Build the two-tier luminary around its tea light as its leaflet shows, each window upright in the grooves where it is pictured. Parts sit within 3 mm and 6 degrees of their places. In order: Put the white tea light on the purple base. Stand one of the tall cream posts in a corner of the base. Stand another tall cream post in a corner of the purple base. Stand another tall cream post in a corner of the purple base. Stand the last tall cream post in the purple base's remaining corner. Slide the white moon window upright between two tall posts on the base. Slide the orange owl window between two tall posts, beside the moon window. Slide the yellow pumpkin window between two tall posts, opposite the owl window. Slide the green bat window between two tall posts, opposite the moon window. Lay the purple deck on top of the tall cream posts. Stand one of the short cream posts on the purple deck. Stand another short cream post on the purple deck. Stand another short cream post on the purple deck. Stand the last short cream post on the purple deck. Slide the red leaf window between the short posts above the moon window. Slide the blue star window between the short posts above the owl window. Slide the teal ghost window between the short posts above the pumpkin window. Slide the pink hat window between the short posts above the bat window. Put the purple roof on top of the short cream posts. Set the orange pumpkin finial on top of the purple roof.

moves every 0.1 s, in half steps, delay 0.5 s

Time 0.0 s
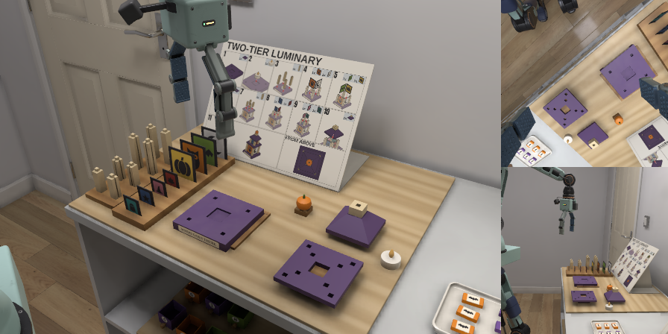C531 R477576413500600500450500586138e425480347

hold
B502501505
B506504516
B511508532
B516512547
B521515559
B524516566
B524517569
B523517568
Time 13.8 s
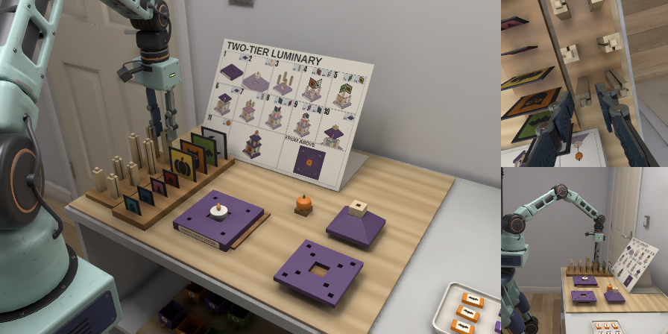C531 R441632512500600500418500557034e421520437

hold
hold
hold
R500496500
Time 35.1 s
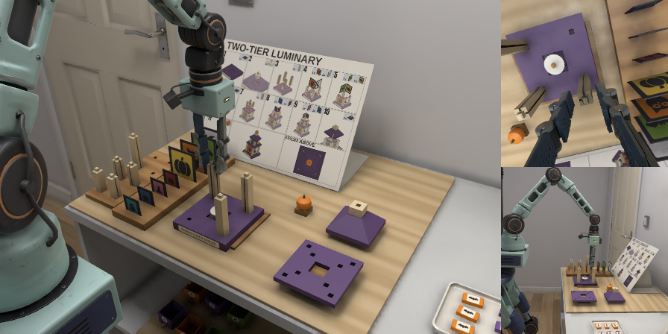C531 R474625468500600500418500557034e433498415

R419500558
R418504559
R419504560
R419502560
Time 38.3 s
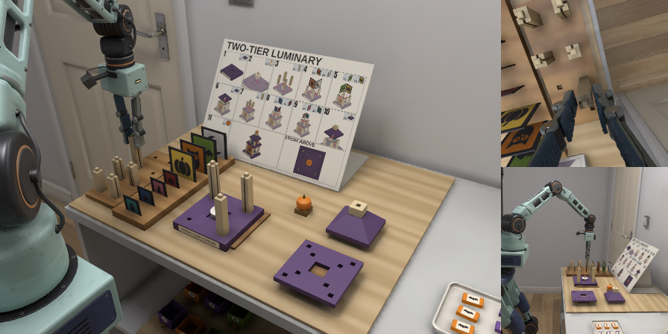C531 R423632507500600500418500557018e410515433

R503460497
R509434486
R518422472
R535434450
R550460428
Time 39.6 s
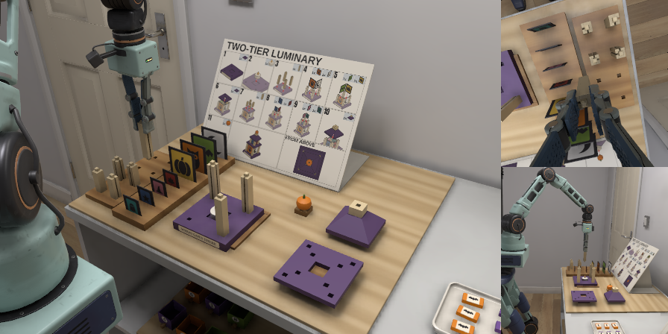C531 R438614484500600501418499557017e418495412

R550528425
R538548441
R522552468
R507544490
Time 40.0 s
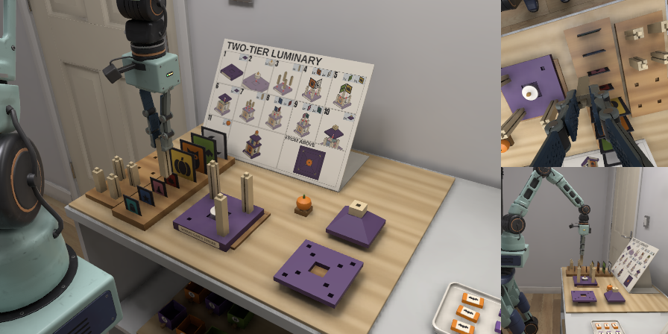C531 R451615465500600501418499557017e422488402

R500524500
hold
R500500500
hold
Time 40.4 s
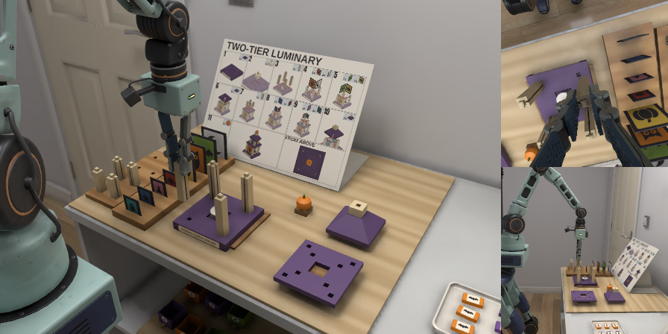C531 R460620451500600500418500557017e426488400

hold
R500506500
R500514500
R501518501
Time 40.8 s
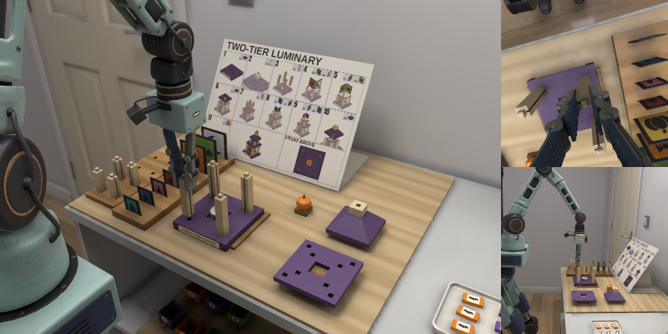C531 R461626450500600500418500557017e427490403

R500516500
R500510500
hold
hold
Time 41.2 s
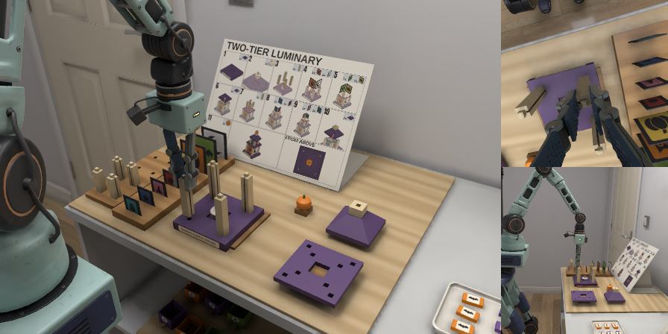C531 R461627450500600500418500557017e428490404

R500502500500500500517
hold
hold
hold
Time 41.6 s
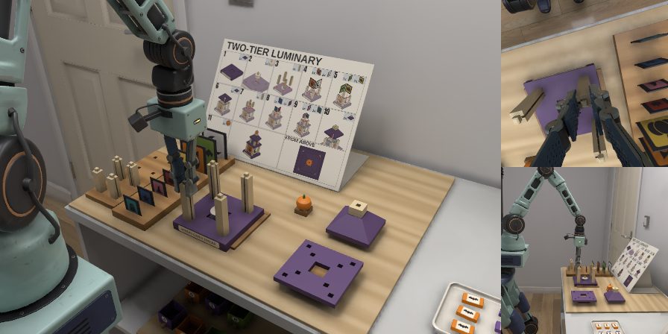C531 R461630450500600500418500557017e429491406

hold
hold
R500488500
R500470500
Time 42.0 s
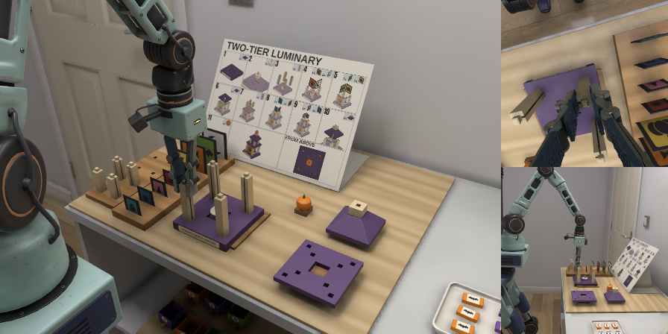C531 R461630450500600500418500557030e429491406

R501456501500504500500
R500450503500512500500
R501452510500522500500
R502462523500532500500
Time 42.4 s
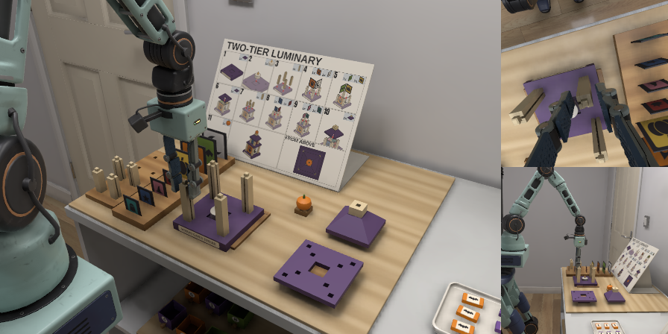C531 R461630450500600500418500557034e429491406

R505476537500538500497
R507490551499538499500
R507500562499538501497
R507504565500540500500
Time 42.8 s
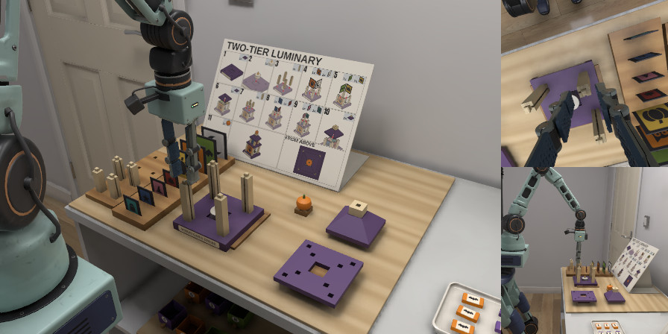C531 R462619451500600501423500564034e426487399

R510506565500540500500
R508506567500538500500
R508506567501538499497
R508506564503538500500
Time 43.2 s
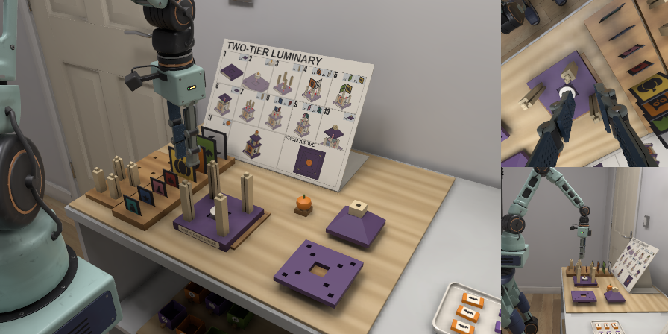C531 R463616461500600500444500583029e424490405

R508506564503538500500e492538546
R510506568501538499500
R507506568501538499496
R510506565501540501500
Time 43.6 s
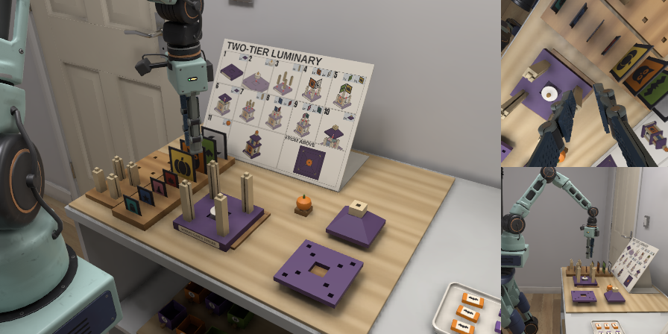C531 R465617476500600499471501596026e423498416

R511504564501540501500
R510506565501538499500
R507506565501538499496
R508506567501538499500
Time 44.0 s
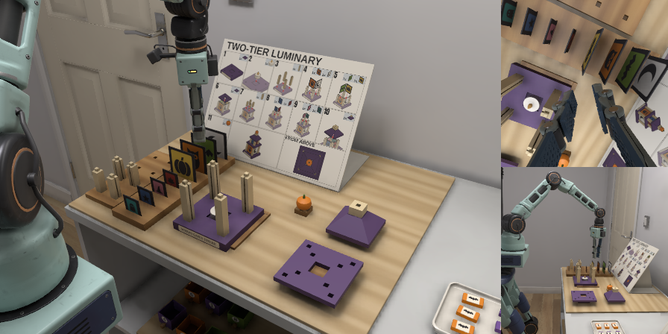C531 R466618490501600499500501600022e422507427

R510508562503538500500
R510512557503538500500
R508518540500530500500
R502528520500518500500
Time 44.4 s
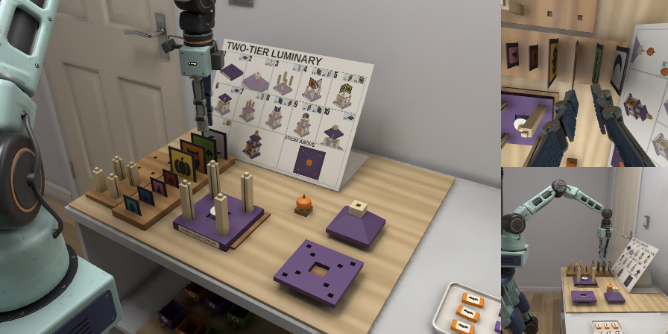C531 R468619504500600499530501596018e423518436

R500526506503508500500
R499512501503502500500
hold
R500500500
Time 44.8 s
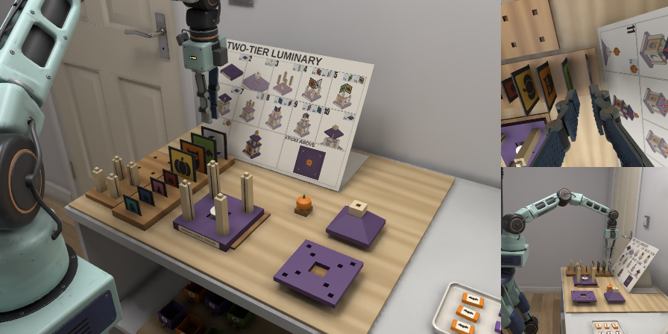C531 R470621515500600500552500585018e426528441

hold
R500508500
R501526504
R503538503
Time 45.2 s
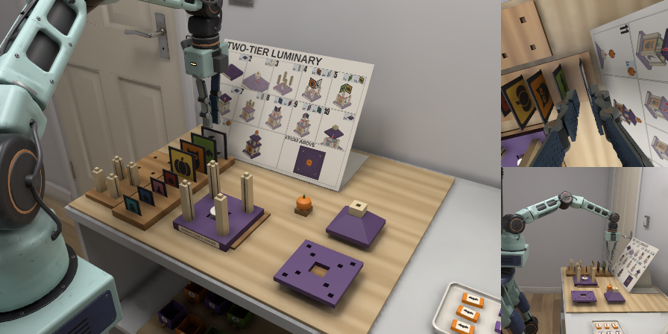C531 R470625517500600500557500582018e427532443

R501542501
R500532500
R500516500
hold
hold
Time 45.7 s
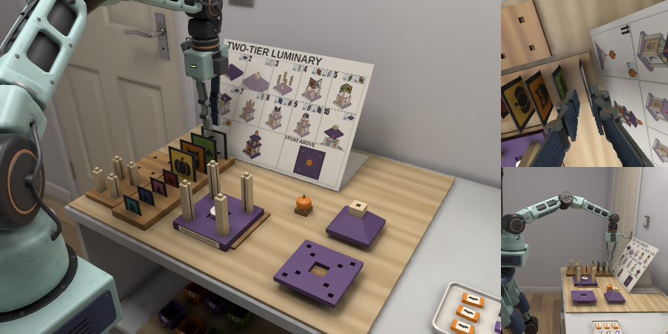C531 R470629517500600500557500582018e428535444

R500500500500500500482
hold
hold
hold
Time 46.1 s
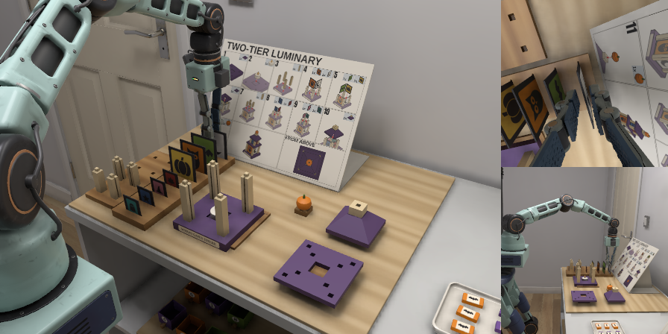C531 R471634517500600500557500582018e428537445

hold
hold
R500490500
R500470500
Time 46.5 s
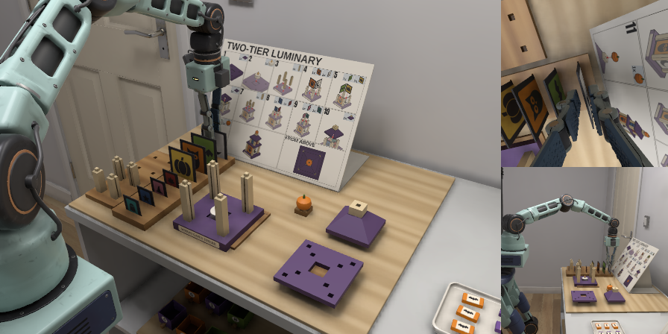C531 R471634517500600500557500582011e428537445

R500450500500492500500
R500436500500482500500
R500428497500472500500
R502424493500464500500
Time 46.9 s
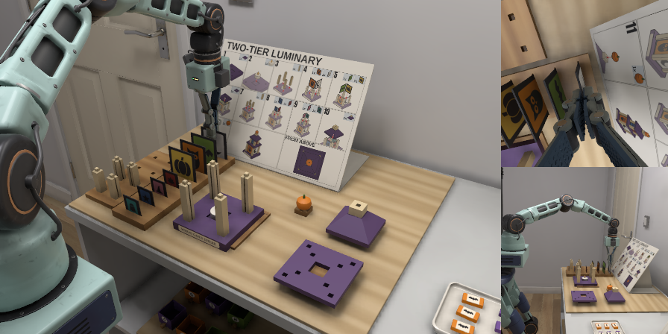C531 R471634517500600500557500582001e428537445

R505428485500462500500
R506434475500462500500e495460480
R508442468499462501500e495458474
R507450461497462500500
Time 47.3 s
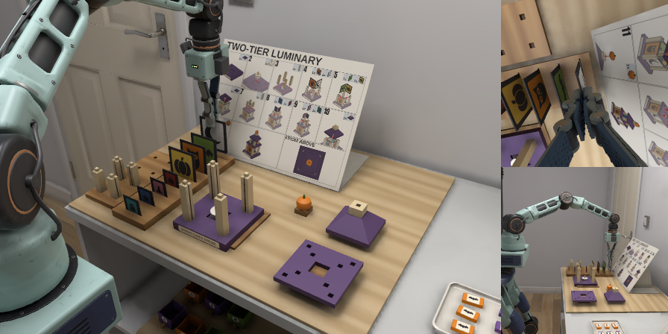C531 R471623517500600500549500587001e428530442

R511458454499462499500
R511466445500462500500
R513474435499462501500
R516482427497462500500
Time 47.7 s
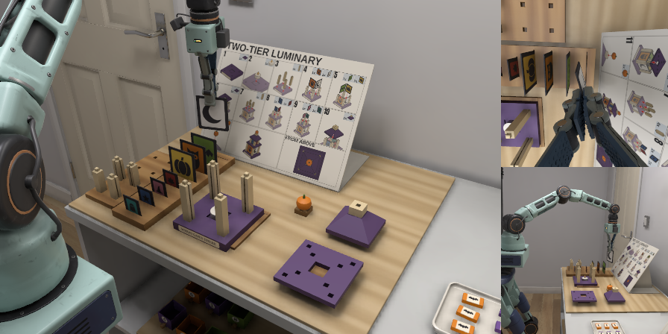C531 R472608513500600501522499597001e428521437

R517486420499462499500
R519490416500462500500
R520492414499462501500
R520494414497462500500
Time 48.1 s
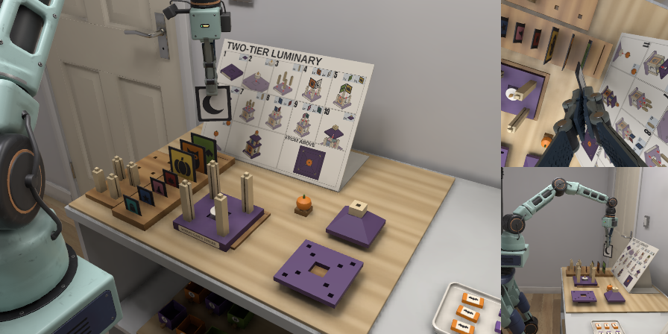C531 R474599502500600501493499600001e427509428

R518494414497462500500
R518492414499462499500
R520492414500462500500
R520494414499464501500
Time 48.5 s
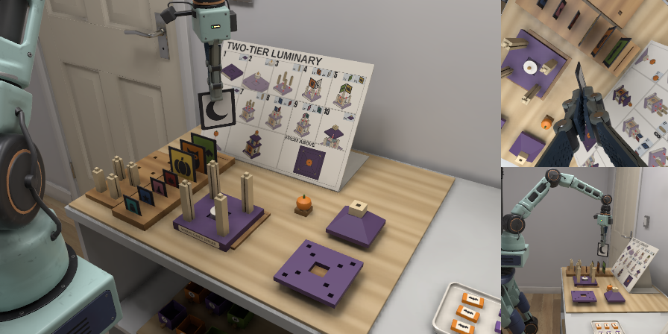C531 R477597487501600501469499595001e428500419

R519496418497464500500
R517500423497464500500
R513510444497470500500
R506524472499482499500
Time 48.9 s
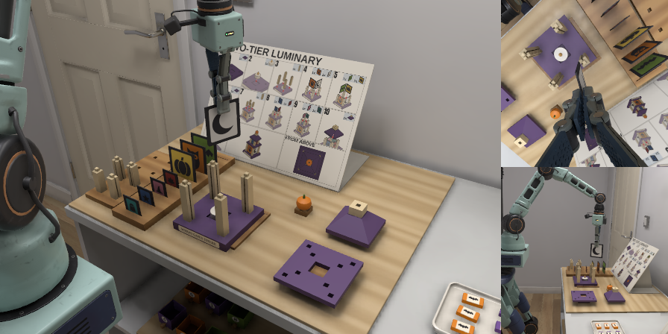C531 R482595466501600501440500580001e430489402

R502526493499492499500
R500514500
hold
hold
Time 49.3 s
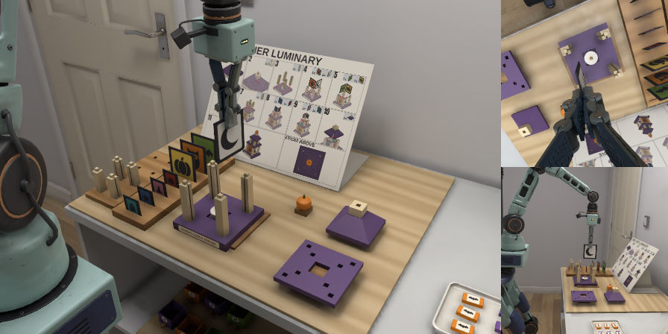C531 R486595448500600501421500561001e431485392

hold
R499514499
R497528497
R497532497
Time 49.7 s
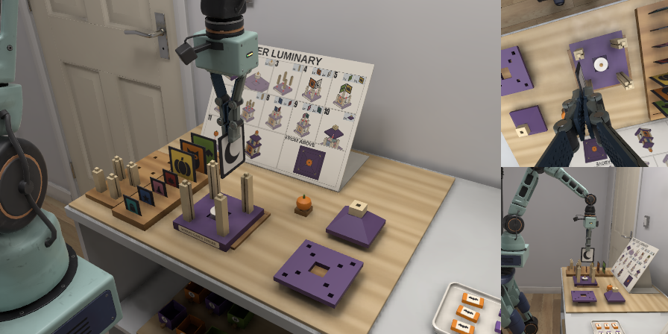C531 R486599446501600500417501556001e431485393

R499528499
R499522499
R500518500
R500516500
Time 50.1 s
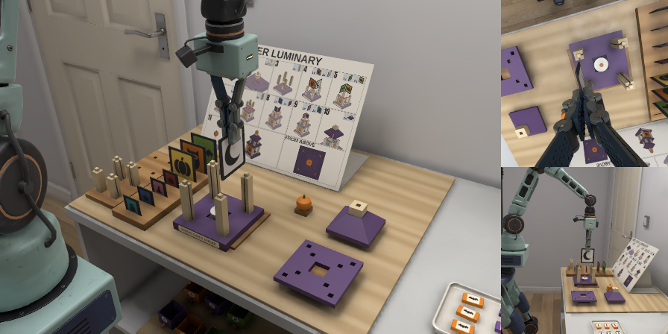C531 R486602446500600500417501556001e432486394

R500514500
R500510500
hold
hold
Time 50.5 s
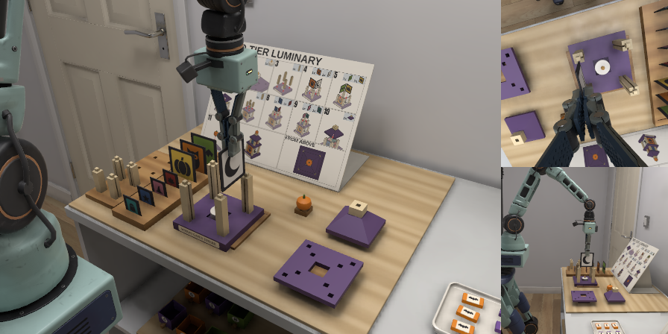C531 R486607446501600500417501556001e433487396

hold
R500518500
R500540500
R500556500e511520534
